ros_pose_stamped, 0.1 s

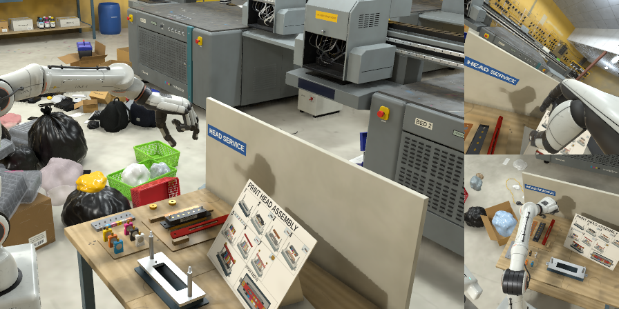R 686 223 385, 27 -4 -96, 95 -13 27, 33, tips 22 29 177, 22 104 178, 9 61 105, -14 57 94, -30 55 85. Base. Camera 220 -1445 1055, 33 86 -39, 94 -35 3
pose: {position: {x: 0.6857, y: 0.2229, z: 0.3849}, orientation: {x: 0.747, y: 0.651, z: 0.090, w: 0.103}}
gripper: {position: 0.0328}
thumb: {thumb_x: 0.0215, thumb_y: 0.0287, thumb_z: 0.1768}
index: {index_x: 0.0216, index_y: 0.1042, index_z: 0.1782}
middle: {middle_x: 0.0087, middle_y: 0.0614, middle_z: 0.1052}
ring: {ring_x: -0.0141, ring_y: 0.0572, ring_z: 0.0939}
little: {little_x: -0.0305, little_y: 0.0555, little_z: 0.0848}
base: {forward: 0.0000, left: 0.0000, turn_left: 0.000}

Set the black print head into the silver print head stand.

pose: {position: {x: 0.6819, y: 0.2549, z: 0.3589}, orientation: {x: 0.696, y: 0.709, z: 0.087, w: 0.073}}
thumb: {thumb_x: 0.0216, thumb_y: 0.0290, thumb_z: 0.1771}
index: {index_x: 0.0212, index_y: 0.1037, index_z: 0.1782}
middle: {middle_x: 0.0086, middle_y: 0.0615, middle_z: 0.1047}
ring: {ring_x: -0.0141, ring_y: 0.0573, ring_z: 0.0940}
little: {little_x: -0.0302, little_y: 0.0555, little_z: 0.0843}
base: {forward: -0.0001, left: 0.0001, turn_left: 0.000}
